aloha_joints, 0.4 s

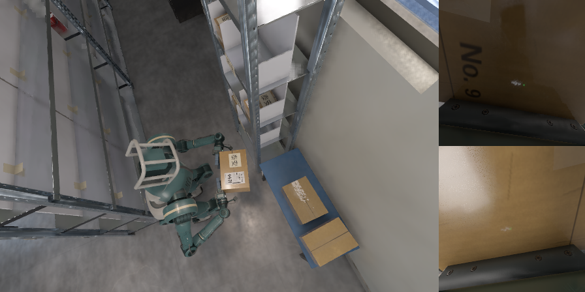R joints -25 29 -7 125 111 -57 5, 278 -71 240, 20 98 1, -1 1 -100, 79. L joints 8 15 -15 99 108 -98 13, 311 34 240, -42 -91 -1, 1 -1 100, 81. Torso joints 165. Base. Camera 406 -465 1619, -2 41 -91, 92 -36 -19
[0.144, 0.259, -0.258, 1.722, 1.888, -1.706, 0.234, 0.74, -0.429, 0.513, -0.121, 2.183, 1.935, -0.997, 0.094, 0.72, 0.165, 0.000, 0.000, 0.000]

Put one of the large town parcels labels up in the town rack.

[0.159, 0.240, -0.294, 1.719, 1.880, -1.719, 0.230, 0.74, -0.382, 0.511, -0.163, 2.176, 1.918, -1.010, 0.104, 0.72, 0.165, 0.003, 0.017, 0.000]
